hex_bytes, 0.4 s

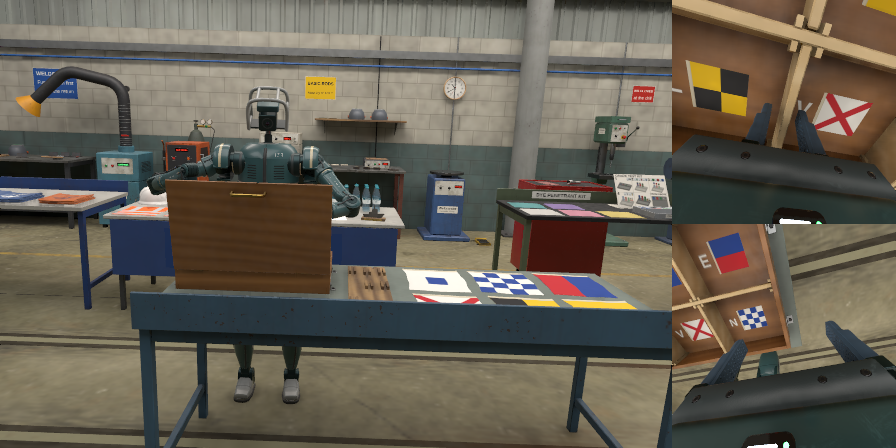R -616 432 2135, -1 100 1, -100 -1 0, 110. L -207 617 2156, -1 100 -1, -100 -1 2, 34. Base. Camera 663, 1 20 98, 100 -3 0

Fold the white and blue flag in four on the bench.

8008008008008008000007F780358A8157F881CB07800800800
